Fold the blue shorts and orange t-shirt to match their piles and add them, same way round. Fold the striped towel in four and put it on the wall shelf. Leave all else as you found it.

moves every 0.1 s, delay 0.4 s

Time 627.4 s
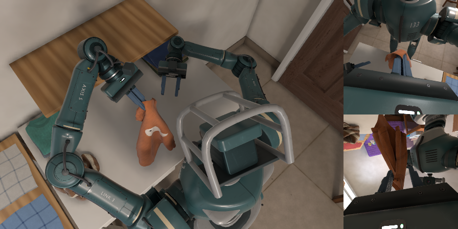C564 R501709371486514402599500486042e580715409 L484664335557574464435514425003e436653287

hold
hold
Le501497498
L498501500
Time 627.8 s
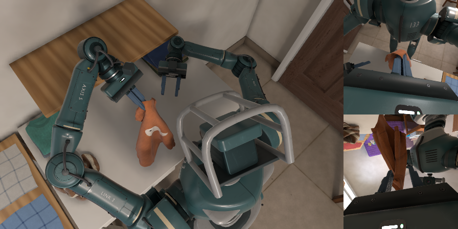C564 R501709371486514402599500486042e580715409 L484664335557574464435514425003e436653287

hold
hold
hold
L499500500
hold
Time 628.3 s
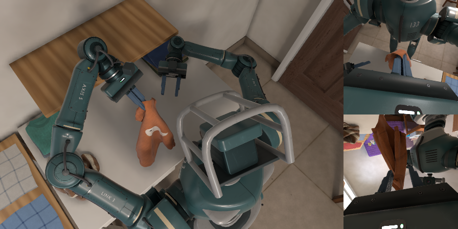C564 R501709371486514402599500486042e580715409 L484664335557574464435514425003e436653287

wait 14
R497501496
R496502492e498508498
R495505488499500500500e496515496
R494506486e494517495
R492506484499500500500
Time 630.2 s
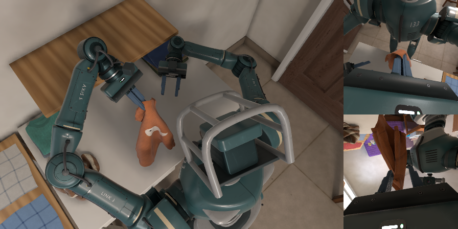C564 R501709370486514402599500486042e579715409 L484664335557574464435514425003e436653287

R492507483499500500500e493514495
R492506483498500500500e493515494
R493506485498500500497e494512495
R494505487e496507497
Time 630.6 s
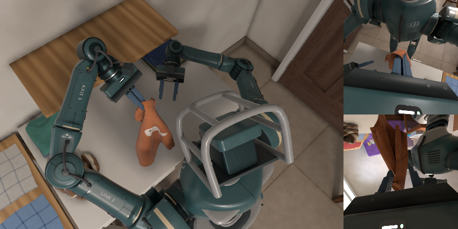C564 R498711365486513402599500486042e577721407 L484665335557574464435514425003e436653287

R496504491
R498502495
hold
hold
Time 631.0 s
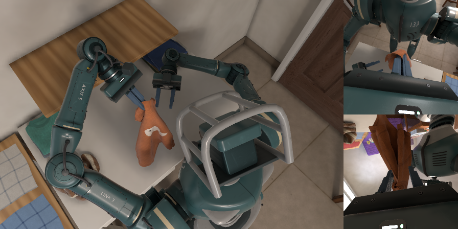C564 R495714358487511401599500487039e574726405 L484665335557574464435514425003e436653287

hold
hold
hold
R500500496
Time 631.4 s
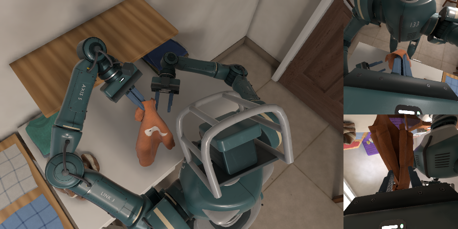C564 R494714356487511401599500486039e574726405 L484665335557574464435514425003e436653287

R501500491
R501501486
R501501482
R500501480
R500501480500501500497
R499502481
R498502482500500500497
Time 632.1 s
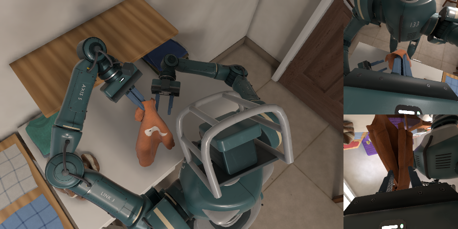C564 R494715352487511401599500487039e574728404 L484665335557574464435514425003e436653287

R498502485
R498501489
R499501494
hold
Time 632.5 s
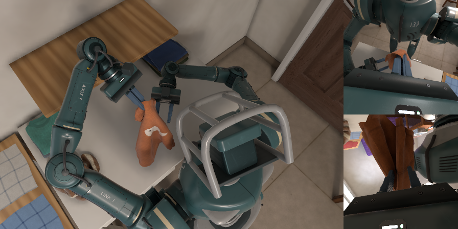C564 R494715343486511402599500486034e573729404 L484665335557574464435514425003e436653287

hold
hold
hold
hold
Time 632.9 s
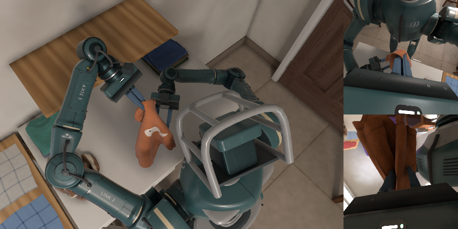C564 R493716339486511402599500486034e572730403 L484665335557574464435514425003e436653287

R500500500500500500490
hold
hold
hold
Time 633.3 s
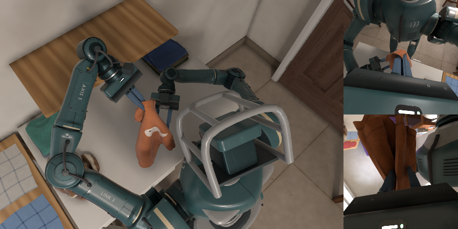C564 R493716339486511402599500486034e572730403 L484665335557574464435514425003e436653287

hold
hold
R500499500500500500490
hold
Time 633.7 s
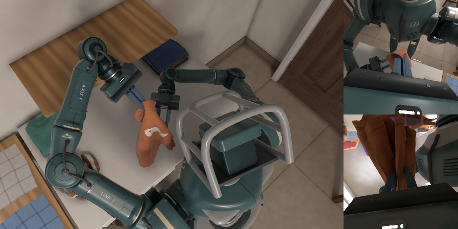C564 R493716339486511402599500486024e572730403 L484665335557574464435514425003e436653287

R500500500
hold
hold
hold
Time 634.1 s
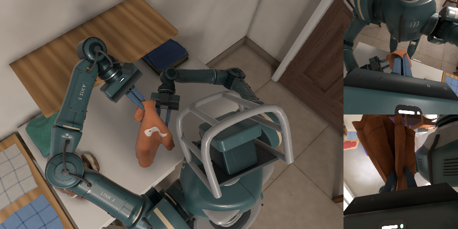C564 R493715339486511402599500486016e572730403 L484665335557574464435514425003e436653287

R500500500500500500493
R500500500500500500493
R500500500500500500493
hold
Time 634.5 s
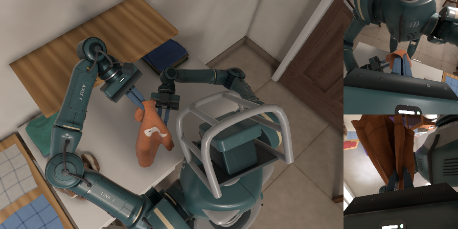C564 R493716339486511402599500486014e572730403 L484665335557574464435514425003e436653287

R500500500500500500495
hold
hold
hold
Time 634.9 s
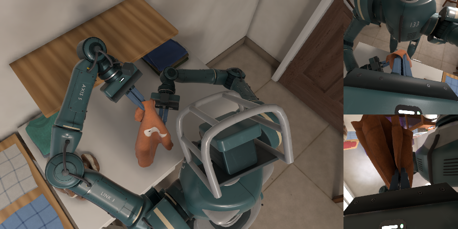C564 R493716339486511402599500486004e572730403 L484665335557574464435514425003e436653287

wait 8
R502499502501501500500 L499501498500497500500
R504498504502503500500 L498501497501494500500
R505497507504505501500 L496501495502490501500
R507496508506506501500 L495502494502488502500
R508495509507506500500 L495503494501486502500
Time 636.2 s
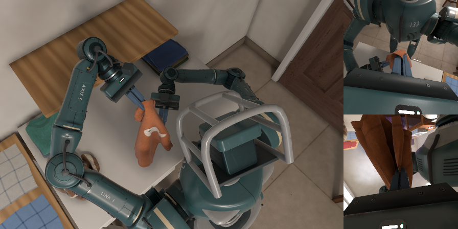C564 R493716339486511402599500486003e573730403 L484665335557574464436514425003e436653286

R508494509507506500500 L495503494501486501500e493498474
R507493509507506500500 L495503494502486502500
R507493508507506500500 L495503494502486502500
R507494508507506500500 L495503494501486502500
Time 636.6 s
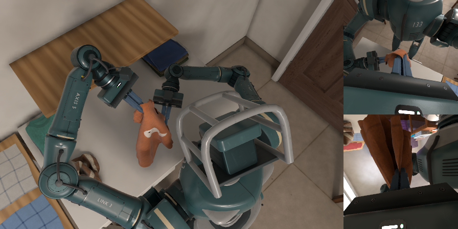C564 R496714342478518404598502479003e579726405 L482666332561575475448514416003e432653277

R506493508507506499500 L495503494501487502500
R506492508508507499500 L496503495501487503500
R506492508508507499500 L496504495501487503500
R506491508508507498500 L497504495501486503500
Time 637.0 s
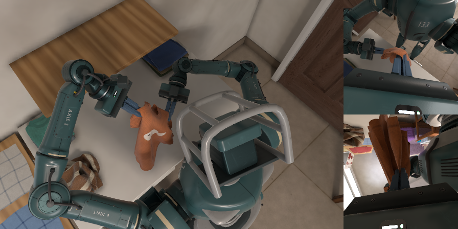C564 R499711346470528409595505470003e586720407 L480667330563577491467516407003e430653266

R506491507509507498500 L496504495500486504500e502498478
R507490506510507497500 L496504494500487504500e503497478
R508489506510508497500 L497504494501487504500
R507488506510508497500 L497505494501486504500
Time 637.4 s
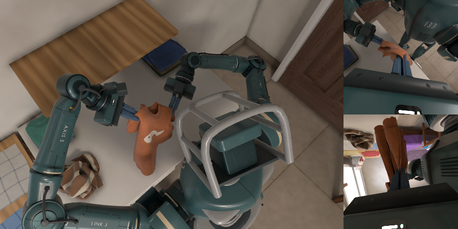C564 R502708349462539416592507461003e592713408 L478669328560580504485516402003e429654257

R507488505510508497500 L497505494501486503500
R507487505510508496500 L497505494501486503500
R508487505510508496500 L498505495500486504500
R508487505511508496500 L499505496500487504500
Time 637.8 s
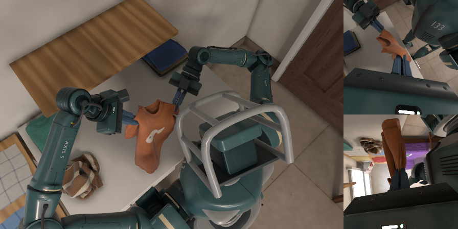C564 R505703352455552427588509453003e596705409 L477671325553583516504517401003e430653248

R508487505511508496500 L499505496500487504500
R507486504510508496500 L499505497499487504500e507496488
R507486504510508496500 L500505498499487503500
R508486504510507495500 L501505498499488503500
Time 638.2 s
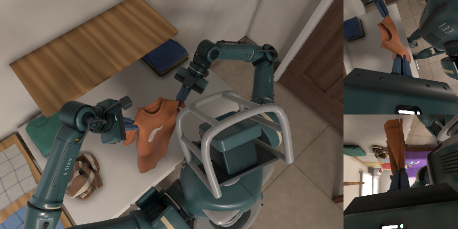C564 R508698354451565442582512444003e597697409 L476673323544586527524518405003e431654241

R507486504510507494500 L500505498499488503500e500501497
R507486504510508494500 L500505499499487503500e499501499
R507486503509509494500 L500505499499488503500e499501499
R508486502509508493500e492472495 L501505498499488503500e499501500
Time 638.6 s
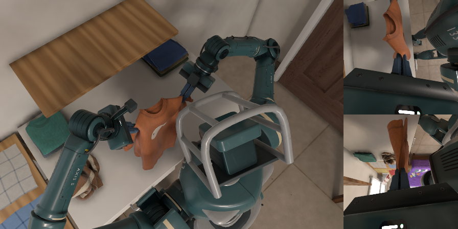C564 R512692356450576459576517437003e594688409 L476675322533588534541519411003e433652236

R508486502509508493500e501464490 L501505498499488502500
R506488502508507494500e508464487 L500504499499491502500
R505491501506505496500e510472488 L500503499500493501500e500500501
R503495501e506486493 L500502500
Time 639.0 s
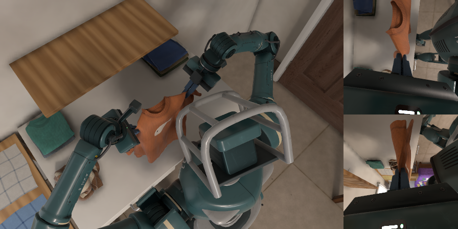C564 R515685357454585476570519431003e590677408 L476677321522590538556520419003e433653236

Re503497498 L500501500500499500500
R500500501
hold
hold
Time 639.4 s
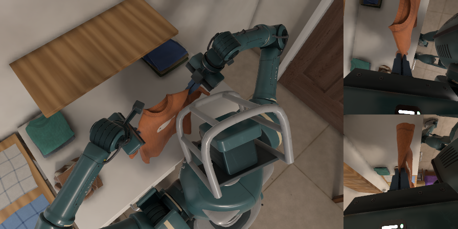C564 R518681358459591489565521427003e593665403 L476679321515591540565521427003e433653236

hold
hold
hold
hold
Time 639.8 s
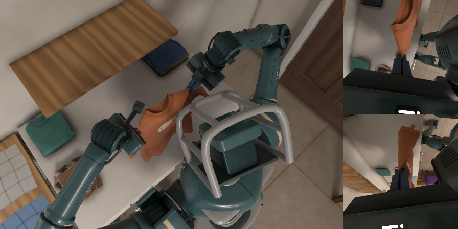C564 R518681358459591489566521427003e593666403 L476679321515591540565521427003e433653236

L501499500
hold
hold
hold
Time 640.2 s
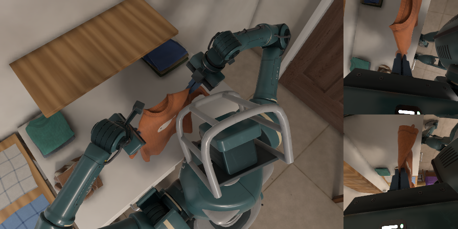C564 R518681358459591489566521427003e593666403 L476679321515591540565521427003e433653236

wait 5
R505502494e509496497 L505501495
R511504489499500501500e518494493 L510503489501500499500
R515507485498500502500e524498492 L513507484502500497500e496511489
R515512486497499503500e526504494 L513513484503501497500e492519489
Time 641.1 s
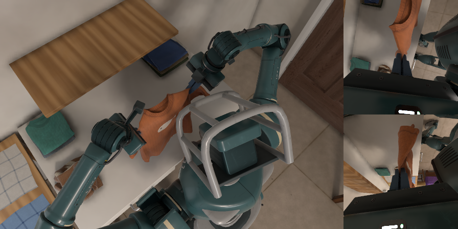C564 R518681358459591489566521427003e593666403 L476679321515591540565521427003e433652236

R510519491497499505500e525512497 L508520488504501496500
R506524497497499505500 L503524494505501496500
R501525502498499505500 L498524500504501498500
R496522506500499504500 L494523505504501501500
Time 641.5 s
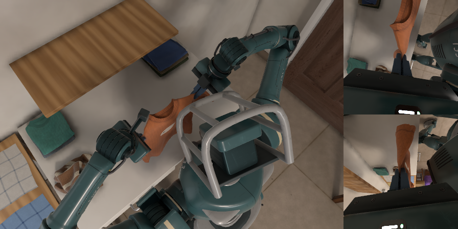C564 R523684353457589487565521427003e602665400 L481682315518589542565521427003e431657232

R490520512502500503500 L490520510504500502500
R485518517503500503500 L485518515503500503500
R482517520504500503500 L482518519503500503500
R481517522504500503500 L481517521503500503500
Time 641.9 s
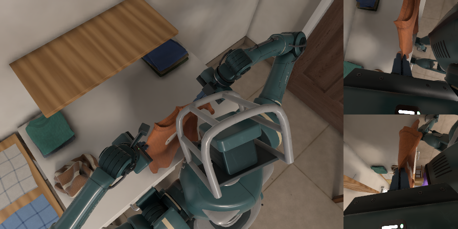C564 R524694353451585484565524428003e610673401 L481693314521585548565524428003e429665228

R482517521503500502500 L481517520502499503500
R483517519503501502500 L482518519502499503500e496502507
R484518518 L483518517e497502506
R485518517502500501500 L485518515502500502500
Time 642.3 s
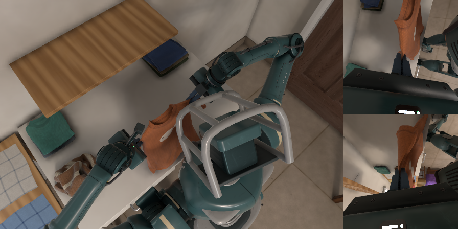C564 R517702361447584488564530429003e608677402 L474701322518584551564530429003e426669230

R486519516501500501500 L486519515
R486519515501500501500 L486520515501500501500
R486519516501500502500e496506502 L485520515501500501500
R486520516e496505502 L486520515
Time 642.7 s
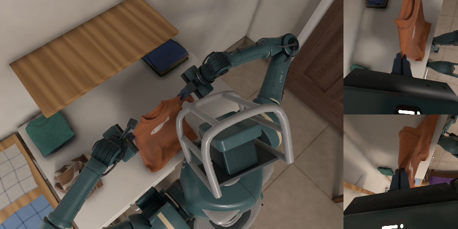C564 R510710369446583491563533430003e606680404 L466709330515583553563533430003e424670233

R487520515501501501500 L486520515501499501500
R486519515 L486520515501499501500
R486519515501500501500 L486520515501500501500
R486520516 L486519515501500501500
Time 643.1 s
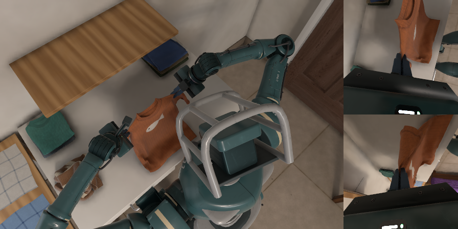C564 R503719376444583491563535430003e604683406 L460717337514583554562535430003e422672238

R487520516501500501500 L486520515
R487520515 L486520514e497503512
R486520515 L486520514
R486519515 L487520515
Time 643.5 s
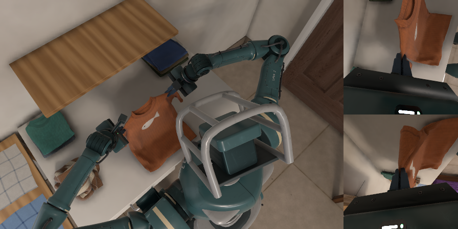C564 R498728383444582492562536431003e600687407 L454726343513582555562536431003e420675243

R486519515 L487520515
R487520515 L486520515
R487520515500500500500 L486520514
R487520515499500499500e486503502 L486520514500500500500
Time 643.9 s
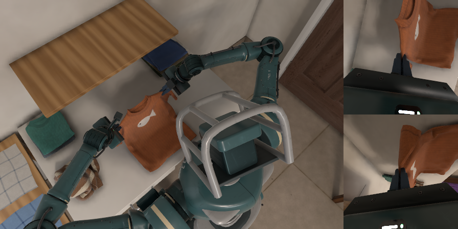C564 R492737389443582493562537431003e596690409 L448735350513582555562537431003e419677249

R486520514e485504502 L487520514499500499500e498506515
R486519515 L486520514
R487520515499500499500 L486519515499500499500
R487520515 L486521514
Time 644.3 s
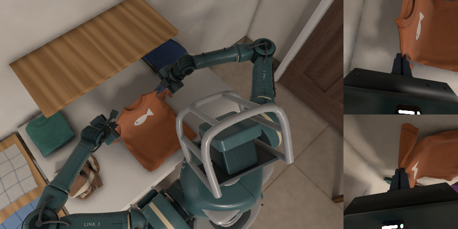C564 R486746396444582492563536431003e590693410 L442744357513582555562536431003e417681255

R486519515499501499500 L486520515499500499500
R486519515498501499500 L487519515499500499500
R486520515498500499500 L486519515499499499500
R487519515498500498500 L486520514498499498500
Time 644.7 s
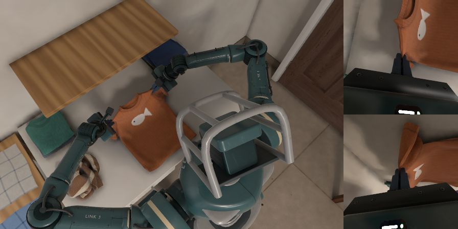C564 R480754402445583491563534430003e584697411 L436753363515583554563534430003e417685262

R487519515498500498500 L486520514497500498500
R487518514497500498500 L487519514497500498500
R489515511498500498500 L489516511498500498500
R492510508499500498500 L492511508499500499500
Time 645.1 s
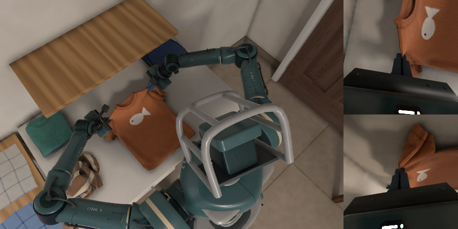C564 R474763409447584489564530429003e576701411 L430761370517584551564530429003e417691270

R496505504 L496505504
L499501502
hold
hold
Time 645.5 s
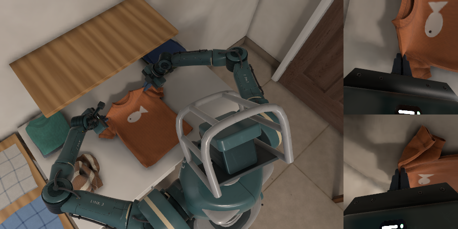C564 R469770414450585486565526428003e569706410 L426768375520585548564526428003e418697277

hold
hold
R500500500
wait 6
R499504502496500498500 L498504501498500497500
R497506504494500497528 L496507502496500494528
R497504504495500498500 L496504503497500494500
R498499503496499501500 L496499503500500496500
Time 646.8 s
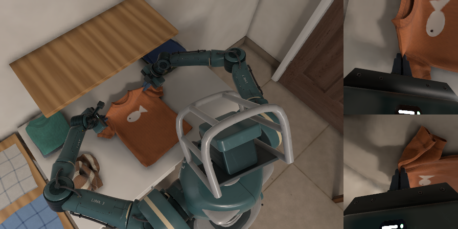C564 R469770414450586486565526428003e568706410 L425769375519585548564526428003e419697277

R499498502
hold
hold
hold
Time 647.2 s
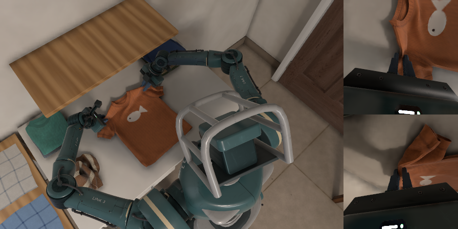C564 R468772416452586480565519427019e565708409 L424770376525585545566519427023e419701280

hold
R502496503503501502500e506494502 L498496498503500502500
R504492505506501505507e512491504 L496491496506499505507
R506487506509501508500 L494486493508499508500
R507486506511501509508 L494484493510499510504
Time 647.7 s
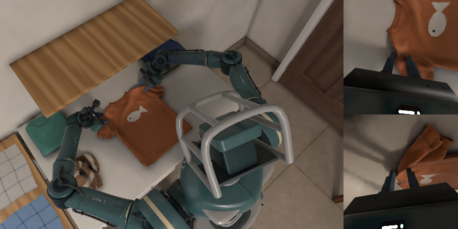C564 R468771416452585479566519427031e565708409 L424770376526585546566519427031e419701280

R507485505512501508500 L495485494509500511500e497482482
R506486501511500506500 L497488495507501511500
R505488498510499503500 L499490497504501511500
R505489496510498500500 L500493498502502512500
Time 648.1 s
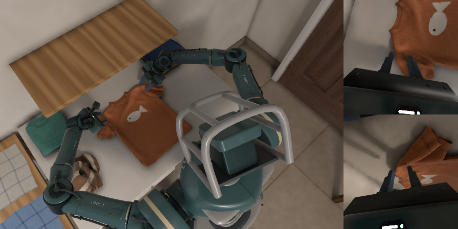C564 R470768418444582488562532429040e573705410 L422766374518582554565531430040e417697272

R505490492510497498500 L502494500500503513500
R506491490510496497500 L503495501499504514500
R506491488511496496500 L503495501498505515500
R506492486511495495500 L503496502497505515500
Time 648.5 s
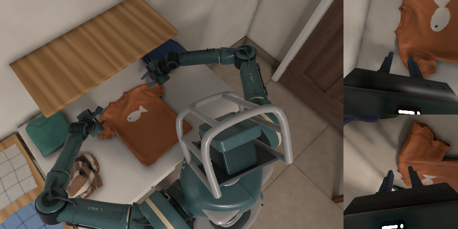C564 R472762418438579501560548436040e579701411 L421760372505579562557548434040e417689268

R506492483510494495500e498486500 L503496502497505514500
R507492481509494494500e497488500 L505496503497507514500
R507494480509494493500e495491500 L505497503496507514500
R506495480508493493500e491490499 L505498503495507514500
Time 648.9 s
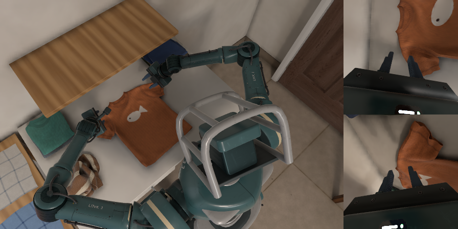C564 R475758413442581510566554448040e580697411 L422758373492579560541558430040e418684272

R506496479507493493500 L504498503495507513500
R506497478506492493500 L505498503495507511500
R506498478505492494500 L505498504496508510500e502500508
R506500478504492494500 L504500503496508509500e500505505
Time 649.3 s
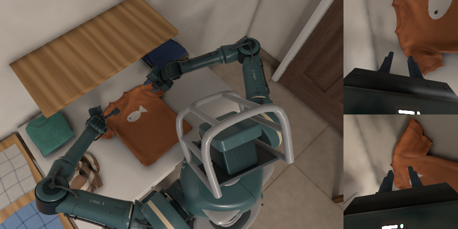C564 R478755405448584516575554462040e577692411 L424757374480579558521561423040e420680277

R505501477504491494500 L504501503496507508500e502502508
R504501476504491494500 L504500503496507508500e504496509
R504501476504491494500 L504500503495508508500e504495508
R504501475503490494500 L504500503495508508500
